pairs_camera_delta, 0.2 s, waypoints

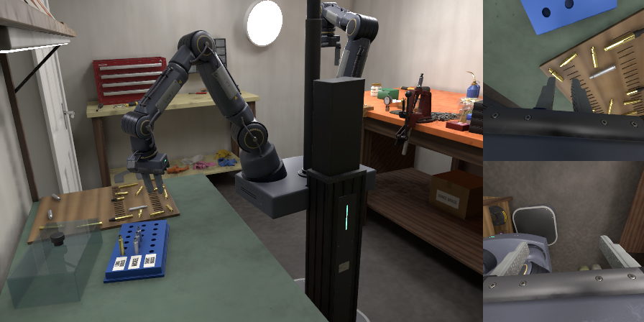R 383 -438 1719, 4 95 31, 87 -18 45, 110. L -266 86 1179, 10 83 54, -96 -6 26, 24. Base. Camera 547, -4 -95 -31

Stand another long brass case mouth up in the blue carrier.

R: position x=+0 y=+0 z=-1 | L: position x=-5 y=-6 z=+120 rotation rx=+24.4 ry=-21.9 rz=-9.2 | base forward=+0 left=+0 turn_left=+0.0
